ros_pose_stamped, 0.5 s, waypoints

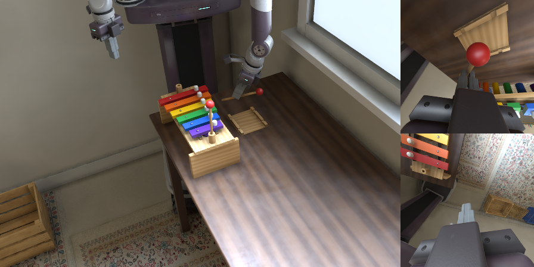R 348 -256 1054, 1 0 -100, 68 -73 0, 0. L 354 140 825, -16 -38 -91, 93 -37 0, 7. Base. Camera 1608 -56 1743, -76 3 -65, 12 99 -10
right_pose: {position: {x: 0.3475, y: -0.2561, z: 1.0541}, orientation: {x: 0.930, y: 0.367, z: 0.004, w: 0.001}}
right_gripper: {position: 0.0000}
left_pose: {position: {x: 0.3541, y: 0.1398, z: 0.8250}, orientation: {x: 0.810, y: 0.548, z: -0.175, w: 0.116}}
left_gripper: {position: 0.0066}
base: {forward: 0.0000, left: 0.0000, turn_left: 0.000}

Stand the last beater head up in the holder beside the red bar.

right_pose: {position: {x: 0.3475, y: -0.2565, z: 1.0540}, orientation: {x: 0.930, y: 0.367, z: 0.005, w: 0.000}}
left_pose: {position: {x: 0.3473, y: 0.1167, z: 0.8726}, orientation: {x: 0.943, y: 0.326, z: -0.068, w: 0.025}}
left_gripper: {position: 0.0000}
base: {forward: 0.0000, left: -0.0001, turn_left: 0.000}
